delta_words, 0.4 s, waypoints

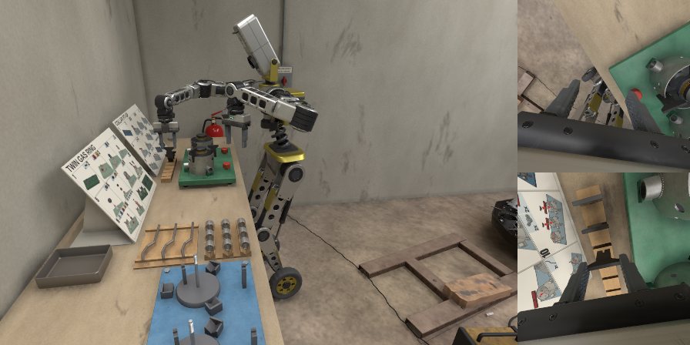R -428 451 1352, 0 100 0, 99 0 15, 47. L -88 366 1148, 0 100 0, -82 0 58, 71. Base. Camera 571, 0 40 92, 100 -1 0

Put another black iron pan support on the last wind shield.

R right 88 up 94 away 51 tipaway 0 close 10 L right 0 B500500500
